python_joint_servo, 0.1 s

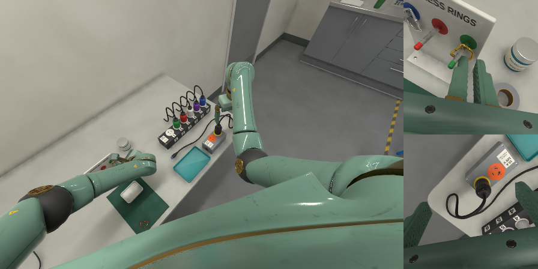R joints 30 -8 17 85 107 144 106, 473 -281 239, 0 0 -100, 0 100 0, 110. L joints 47 10 -102 53 38 -99 -17, 490 233 97, 53 64 -55, 78 -63 0, 9. Torso joints 527. Base. Camera 88 -23 773, 53 -18 -83, -32 -95 0
right.servo_j([0.529, -0.138, 0.293, 1.487, 1.869, 2.515, 1.849])
right.gripper.move(0.110)
left.servo_j([0.816, 0.179, -1.777, 0.926, 0.658, -1.725, -0.302])
left.gripper.move(0.009)
torso.move(0.527)
base.move(0.000, 0.000, 0.000)

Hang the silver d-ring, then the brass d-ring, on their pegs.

left.servo_j([0.811, 0.183, -1.791, 0.979, 0.688, -1.789, -0.252])
